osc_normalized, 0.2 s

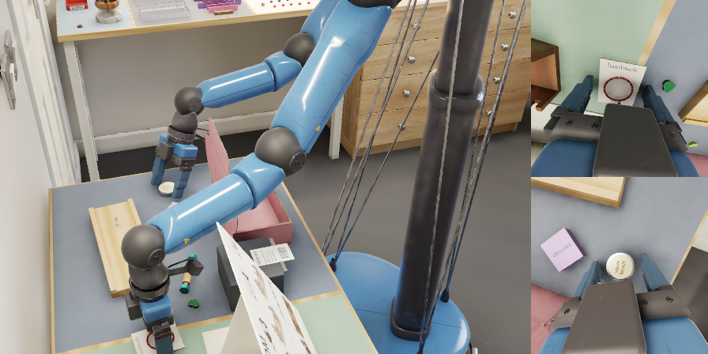R 541 240 17, 21 37 -91, 87 -49 0, 72. L 384 689 12, 0 0 -100, 60 -80 0, 90. Base. Camera 6 1385 914, 20 -80 -57, -97 -24 0

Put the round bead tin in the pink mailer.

[0.000, 0.000, 0.000, 0.000, 0.000, 0.000, 0.32, 0.000, 0.001, 0.000, 0.004, 0.001, 0.001, -0.07, 0.000, 0.000, 0.000]
